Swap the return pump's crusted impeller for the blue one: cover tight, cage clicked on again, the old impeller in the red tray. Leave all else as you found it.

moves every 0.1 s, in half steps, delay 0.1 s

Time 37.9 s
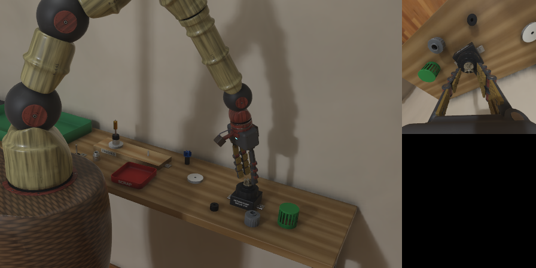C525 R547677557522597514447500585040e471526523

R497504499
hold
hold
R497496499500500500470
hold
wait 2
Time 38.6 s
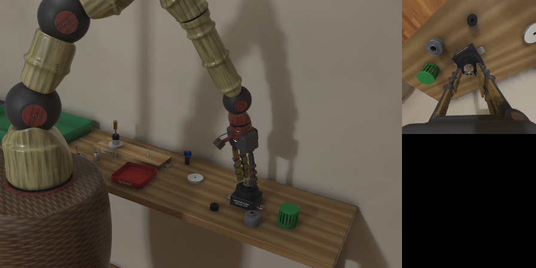C525 R546678557522597514447500585037e472527523

hold
hold
hold
hold
hold
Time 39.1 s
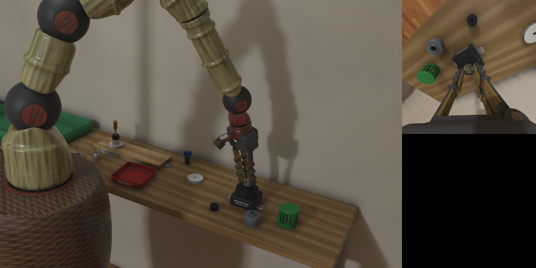C525 R546678557522597514447500585025e472527523

hold
hold
hold
R497478499
R497458499
R498438501
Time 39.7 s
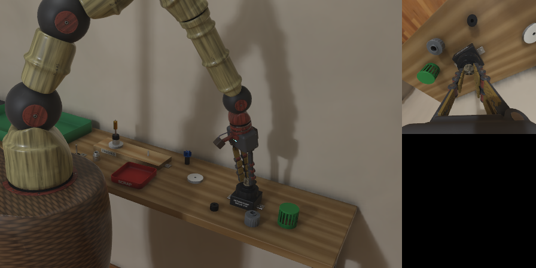C525 R546676557521597514447500585024e470525522

R497426499
R497410499
R492408501499498498500
R465416509499494498500
R429442519499490503500
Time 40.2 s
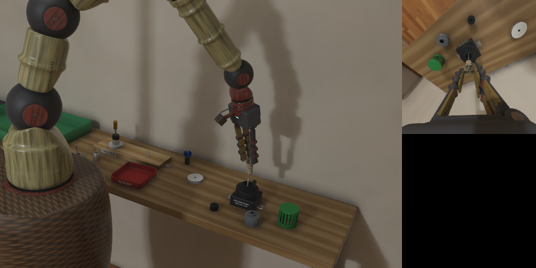C525 R544655557522596514445500584024e458514519

R411480527501486502500
R400504532501484502500
R394512532499482503500
R391506531499482503500
R390508529501482502500
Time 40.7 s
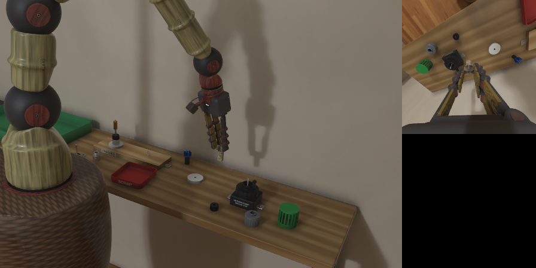C525 R518653566520597516434501575024e443508519

R390506529501482502500
R393506531501484502500
R393508531501484502500
R393508531501482502500
R395508530501482502500
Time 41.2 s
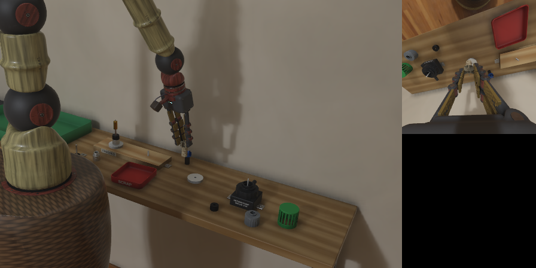C525 R489656575518597519423501564024e430505519

R394508528501482502500
R394508528501482502500e472496510
R394516528502480504500e478500519
R399526530502480504500
R412546524501484502500
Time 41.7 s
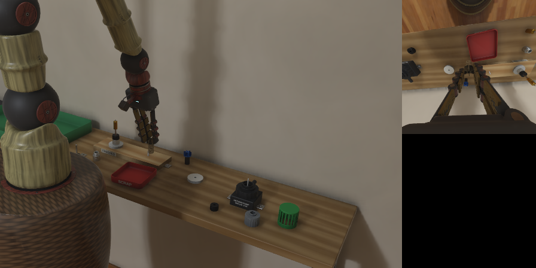C525 R461660583514597522413501550024e422504523

R432560520501490502500
R458566510
R479558503
R491542500
R494526496
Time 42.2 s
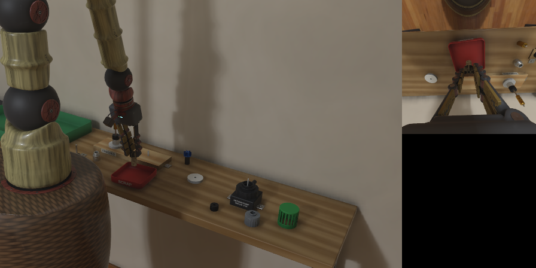C525 R451676587512597523411500546024e426511536

R498510496
Re515498528
Re514494527
Re513496525
Re510496522
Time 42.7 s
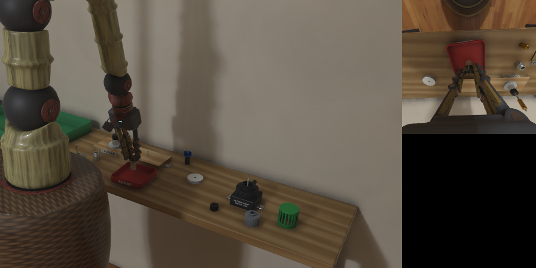C525 R451677587512597523411500546024e426512538

Re510496522
R500498496
R502498495
Re513496518
R503496497
Re512494521
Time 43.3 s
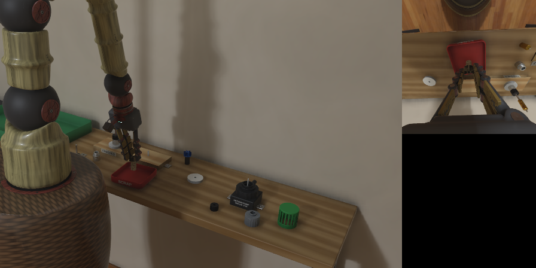C525 R452677586512597523411500546024e426512538

Re512494523
Re512494523
Re512494523
R501502497
R501516497
R499526498
R498528496
